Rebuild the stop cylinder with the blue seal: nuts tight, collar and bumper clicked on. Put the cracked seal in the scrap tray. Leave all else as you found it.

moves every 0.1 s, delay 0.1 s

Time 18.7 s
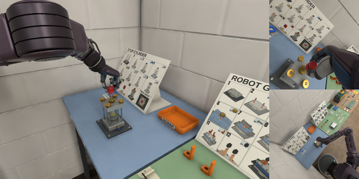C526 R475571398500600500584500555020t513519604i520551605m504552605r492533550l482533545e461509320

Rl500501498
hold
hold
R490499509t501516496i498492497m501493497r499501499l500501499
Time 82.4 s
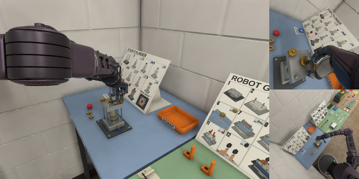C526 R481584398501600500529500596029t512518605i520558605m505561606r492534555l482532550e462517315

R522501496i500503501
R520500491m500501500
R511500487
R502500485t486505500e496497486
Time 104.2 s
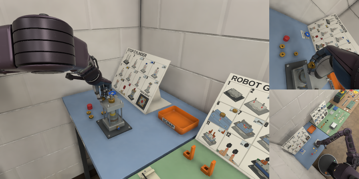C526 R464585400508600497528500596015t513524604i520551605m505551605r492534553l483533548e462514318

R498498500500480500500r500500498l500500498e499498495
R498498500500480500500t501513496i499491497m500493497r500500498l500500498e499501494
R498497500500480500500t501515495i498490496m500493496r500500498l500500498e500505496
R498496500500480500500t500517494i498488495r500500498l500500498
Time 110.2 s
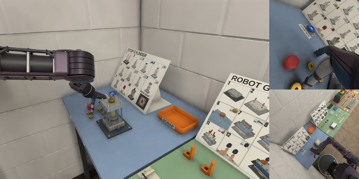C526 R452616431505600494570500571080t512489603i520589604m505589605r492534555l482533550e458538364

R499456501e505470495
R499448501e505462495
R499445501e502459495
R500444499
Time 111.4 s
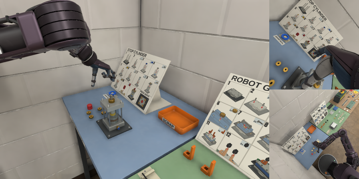C526 R465571412502600498578500562080t512489603i520589604m505589605r492534555l482533550e462508338

R524516462502507501500e498511461
R517524473501505501500
R508526487
R501521497
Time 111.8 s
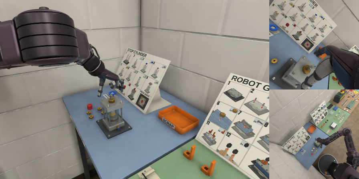C526 R474578398500600500583500555080t512489603i520589604m505589605r492534555l482533550e462512321

R499511501
hold
hold
hold
R499507500
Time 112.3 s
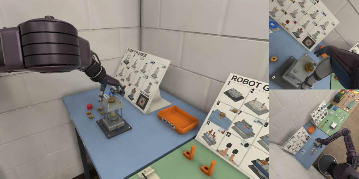C526 R474582398500600500583500555080t512489603i520589604m505589605r492534555l482533550e463515321

R499514500
R499518500500501500500
R499516501
R499510501
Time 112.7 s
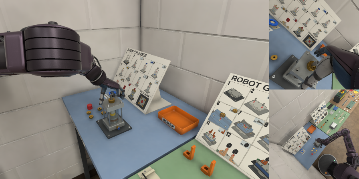C526 R474586398500600500584500555080t512489603i520589604m505589605r492534555l482533550e463518322

hold
hold
hold
R499499500t500505501i500492501m500495500
hold
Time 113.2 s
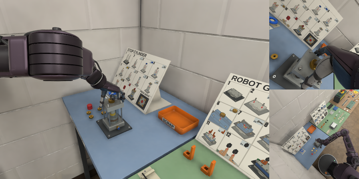C526 R474589398500600500584500555080t512489603i520589604m505589605r492534555l482533550e463520322

Ri500493501m500495500
Ri500499500m500495500
Rm500495500
Rm500495500
Rt500507501i500497500m500499500
Rt500514502i500493501m500496500r500500498l500500498
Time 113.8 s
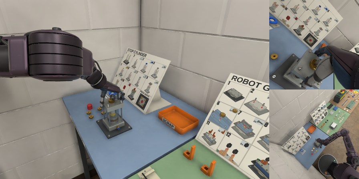C526 R475589398500600500584500554076t513493604i520582605m505582605r492534555l482533550e463520322

Rt501521502i499490501m500492500
Rt500521502i499489502m500490500r500500497l501500498
R499496501i499488502m500489500l501501498
R499490501i499488501r500500498
R499483501r500500498l500500498
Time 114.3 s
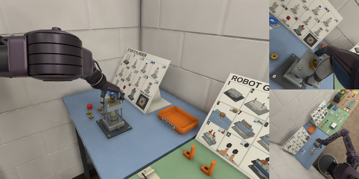C526 R474589398500600500584500554073t512496604i520582605m505582605r492534553l483533548e463520322

R498478500t501521501r500500498l500500498e498485496
R498474500e497483497
R498471500r500500498l500500498e496482496
R499472501
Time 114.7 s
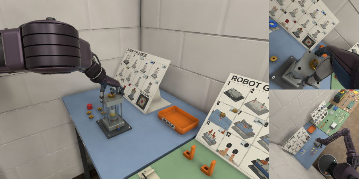C526 R474582398500600500584500555073t513496604i520581605m505582605r492534550l482533545e463515321

R499475501
R499482500r500501498l500501499
R498490500
hold
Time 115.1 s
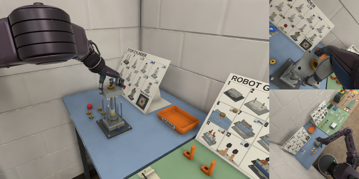C526 R475572398500600500584500555073t513496604i520581605m505582605r492534549l482533544e461510320

hold
R499498501
R498498502
R491498509
R483499517
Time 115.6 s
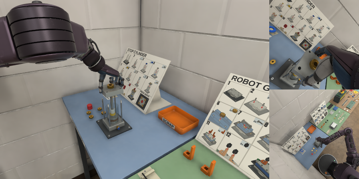C526 R474572398500600500584500555073t513496604i520581605m505582605r492535548l482534543e461510320

R473499529
R466499537e503493544
R462499542e498484555
R461499543e491477559
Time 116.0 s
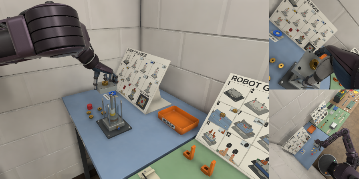C526 R466572408500600500584500554073t513496604i520581605m505582605r492535548l482534543e463509332

R461498543e486479559
R461498542500499500500e481481557
R461499542t500520501i500489501r500501499l500501499e478485556
R461502542e477493553
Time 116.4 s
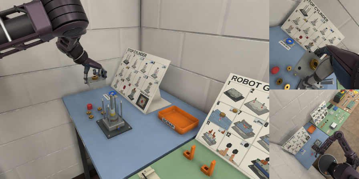C526 R450572425500600500584500555073t513496604i520581605m505582605r492535548l482534543e457501355

R462506542e477504551
R463511541e478516548
R466520537e484532541
R469530532e489549534
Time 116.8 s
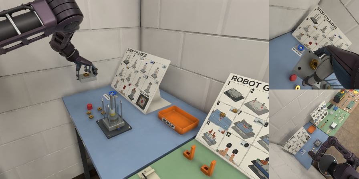C526 R436575441500600499583500555073t512496604i520581605m505582605r492536547l482535542e448501376

R478541523e495564523
R486548514
R495553505
R498554501e497562497
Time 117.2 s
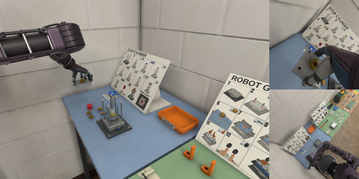C526 R426590451500600499584501555073t512496604i520581605m505582605r492536547l482535542e444523386

R499550499e497567491
R500543497e495555490
R501531498e495535492
R500520498e496522495
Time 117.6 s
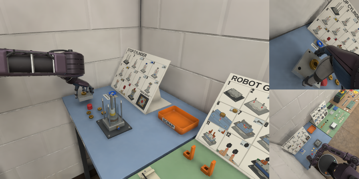C526 R426610452500600499583501555073t512496604i520581605m505582605r492536547l482535542e442545385

R499509499
R499503499
hold
hold
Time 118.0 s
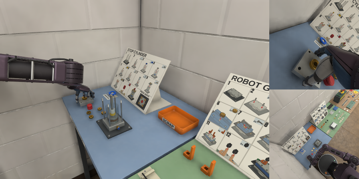C526 R426616452500600500583500555073t512496604i520581605m505582605r492536547l482535542e441551384

hold
R500500499t501515502i499491501m500492500
Rt500505501i500497501m500497500
Rt500499500i500501500m500501500
Rt500497500i500503500m500503500
Rt500496499i500505499m500505500
R499500500t500495499i500507499m500507500r500500503l500499503
Rm500505500r500499503l500499502
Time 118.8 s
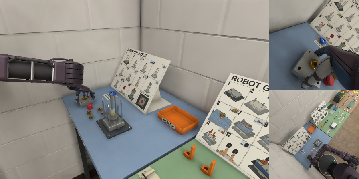C526 R426616451500600500583500555080t513491604i521586605m506586605r492536547l482535542e441551383

Rt500498500i499502500r500498506l500498505
Rt500501500r500500504l500499502
Rr500500503l501498503
Rr500500503l501500503
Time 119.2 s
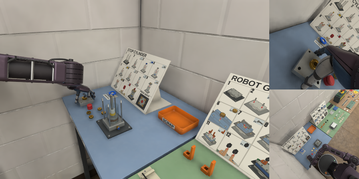C526 R426616451500600500583500555080t512489603i520590604m506589605r492534553l482533547e441551383

Rl501500501
R499498500l500500501
R499489500l500500501e503489502
R500478500e505477505
R500472500e507470504
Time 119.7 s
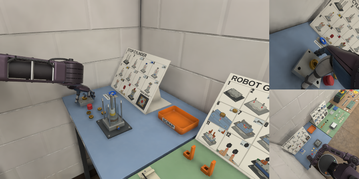C526 R426614451500600500583500555080t513490603i520589604m506589605r492534555l482533549e442549384

R499473500e505473504
R498483500e502481504
Re501492501
hold
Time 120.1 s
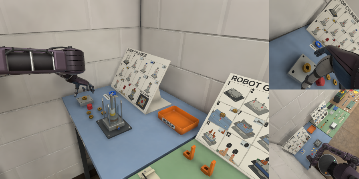C526 R426605451500600500583500555080t513490603i520589604m506589605r492534555l482533550e444539385

hold
hold
hold
R500489496t500507502i500495501m500494500e503487500
R501476493t500513502i500488501m500488500e506473499
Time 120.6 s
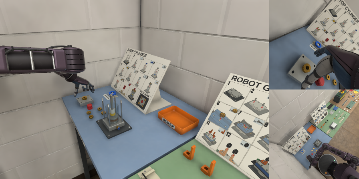C526 R426605451500600500583500555080t513490603i520589604m506589605r492534555l482533550e444539385

R502461489i500487501e508457497
R503452485t500508500i500489500m500489500
R507447480i500489500m500488500e509441485
R512448476t500503499i500489500m500488500e506434480
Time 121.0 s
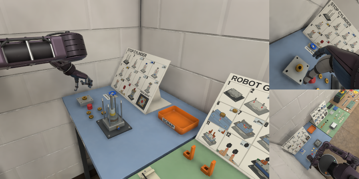C526 R427592448500600500583500555061t513502606i520575606m506577605r492534555l482533550e447525384

R519455471t500503498i500489500m500488500e503430473
R526465466t500508500i500495500m500495500e507446463
R533475461t500510500i500494500m500494500e513466454
R538485459t500511500m500496500e518484449
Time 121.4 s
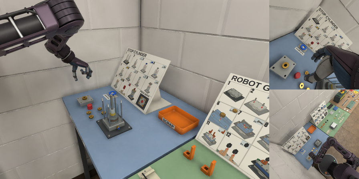C526 R434574437500600500583500555043t513507605i520563606m506563606r492534555l482533550e449501373

R540493459t500500499i500498500m500498500e518494447
R541498461t500506499i500495499m500495499r500500499e515499448
R541499461t500502500i500498500m500498500r499500500e514506445
R541500460t500510499i500496499m500496499r500500499l500500499
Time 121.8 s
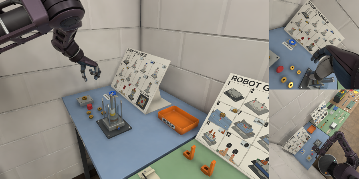C526 R450570421500600500583500555032t513514604i520559605m505560605r492534555l482533550e457496352

R541500460t500503500i500502500m500501500r500500501l500500501
R539502461
R534509466l500500501
R527519473
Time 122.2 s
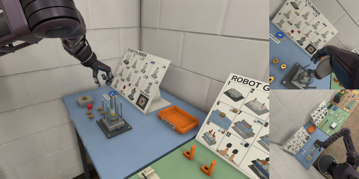C526 R467570405500600500583500555025t513521604i520558605m506558605r492534555l482533550e460500331

R516525485e504524484
R506525495e505523494
R500516500
hold
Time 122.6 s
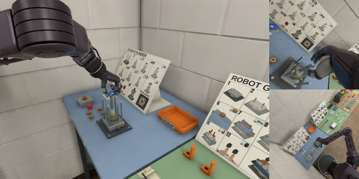C526 R475579398500600500583500555026t513520604i520559605m506559605r492534556l482533550e462508322

hold
hold
R498499501500501500500
R498498502
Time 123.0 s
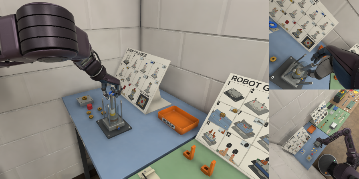C526 R475581398500600500583500555026t513520604i520559605m506559605r492534556l482533550e462510323

hold
hold
hold
Rt500505500i500496500m500495500
hold
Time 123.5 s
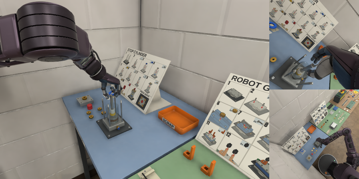C526 R475580398500600500584500555026t513520604i520559605m506559605r492534556l482533550e462510323

Ri500496500m500495500
Rt500504500i500496500m500495500
Ri500496500m500495500
Rt500503500i500496500m500495500
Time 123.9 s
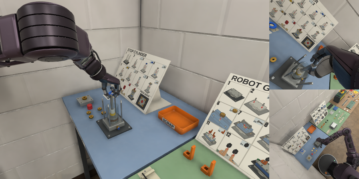C526 R475580398500600500584500555016t513525604i520555605m506553605r492534556l482533550e462510323

Rt500504500i500495500m500495500
Rt500504500i500495500m500495500
Rt500499500i500495500m500495500
Ri500495500m500500499
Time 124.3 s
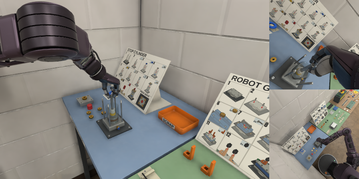C526 R475580398500600500584500555007t513528605i520549605m506547606r492534556l482533550e462510323

Ri500495500
Rt500503500i500498500m500498500
Rt500509498i499498499m499495499r500500499l500500499
Rt501513497i499497498m499493498r500500497l501500498
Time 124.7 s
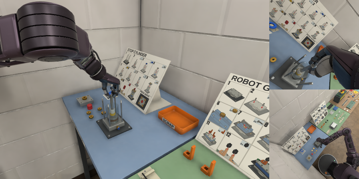C526 R475580398500600500584500555007t513526605i520545606m506546605r492534556l482533550e462510323

Rt501510497m499495498
Rt501510497i499495498m500496498l501500498
Rr500500498l501500498
R499498501r500500498
R499495501r500500498l500500498
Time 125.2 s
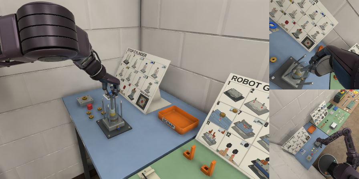C526 R475580398500600500584500555004t513529604i520546606m505544605r492534553l483533548e462510323

R498488501
R498480500i498494497m500496498r500500498l500500498
R498471500
R499464500
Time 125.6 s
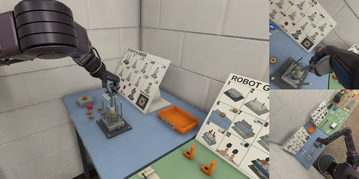C526 R475577398500600500584500555004t513529604i520546605m505544605r492534551l482533546e461508322

R499460500t501511497i499493498m499495498r499501498l500501499e492478493
R498460500t501512496i499492497m499495497l500501499e491477494
R498461501t501513496i498492497m500494497
R498462501r500501499l500501499
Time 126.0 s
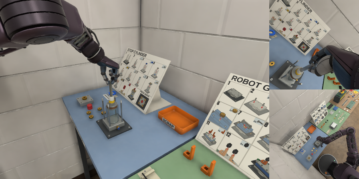C526 R475562398500600500584500555003t513529604i520546605m505544605r492534548l482534544e459500320

R499467501
R499475500t500512496m499495497r500501499
R499484500
R498491500
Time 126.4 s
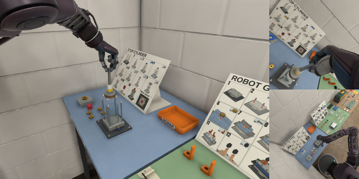C526 R475549398500600500584500555003t514529605i520546605m506544605r492535548l482535543e456494318

R498496501
hold
hold
hold
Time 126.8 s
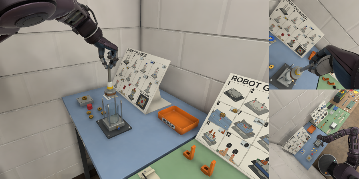C526 R475547398500600500584500555003t513529604i520546605m505544605r492536547l482535543e456493318

hold
hold
R499499500
R500499499
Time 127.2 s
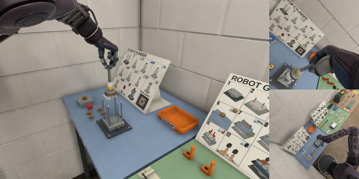C526 R475548398500600500584500555003t513529604i520546605m505544605r492536547l482535543e456493318

R502499495
R503499491
R507499484
R511500477e495506477
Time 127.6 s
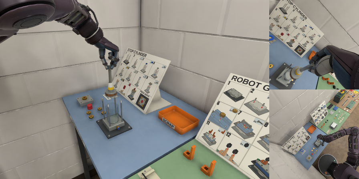C526 R476548396500600500584500555003t513529604i520546605m505544605r492536547l482535543e456494316

R516501468t499512496e493511469
R520503461e490514462
R522508456e489520461
R523513454e487523461
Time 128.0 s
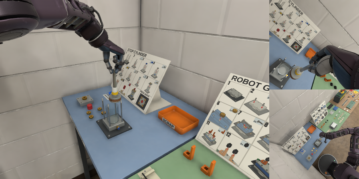C526 R482548385500600500584500555003t513529604i520546605m505544605r492536547l482535543e453498304

R522521455e487526465
R521526458e488531469
R518534462
R515539467
